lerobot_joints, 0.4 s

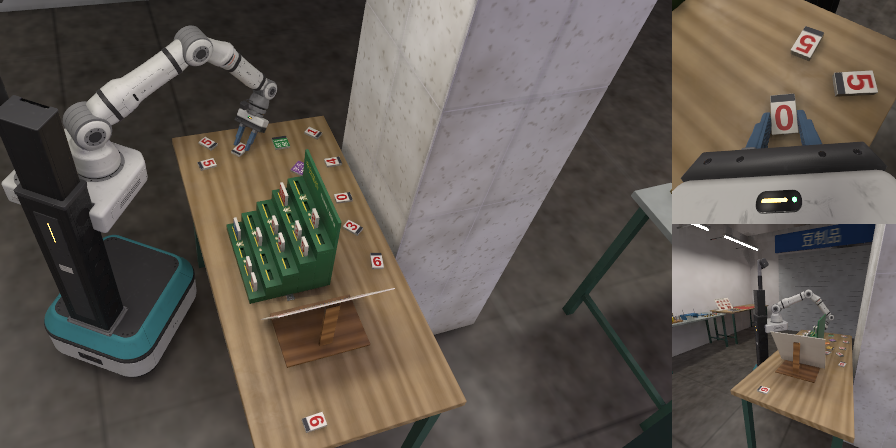R joints 36 60 80 -15 78 -15, 433 -339 22, -63 13 -77, 21 98 -1, 37. Torso joints 478. Base. Camera -1071 -1004 1572, 63 11 -77, 30 -95 11
{"j1.pos": 35.7, "j2.pos": 60.3, "j3.pos": 80.0, "j4.pos": -15.4, "j5.pos": 77.7, "j6.pos": -14.8, "grip.pos": 33, "t1.pos": 477.9, "forward.pos": 0.0, "left.pos": 0.0, "turn_left.pos": 0.0}

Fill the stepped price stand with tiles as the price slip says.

{"j1.pos": 40.4, "j2.pos": 51.3, "j3.pos": 86.6, "j4.pos": -15.5, "j5.pos": 74.9, "j6.pos": -17.5, "grip.pos": 0, "t1.pos": 478.0, "forward.pos": -0.2, "left.pos": 0.0, "turn_left.pos": 0.0}
